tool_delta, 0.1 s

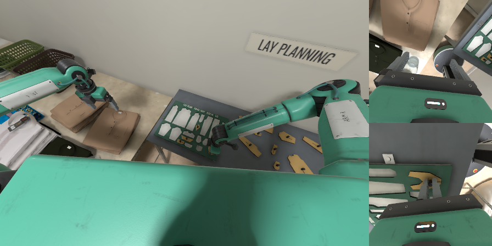R 167 718 245, 0 100 0, -23 0 -97, 11. L -405 496 392, 0 100 0, 100 0 -7, 110. Base. Camera 746, 0 86 52, 100 0 0

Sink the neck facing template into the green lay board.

R500500502500500500489 L500500500 B500500500
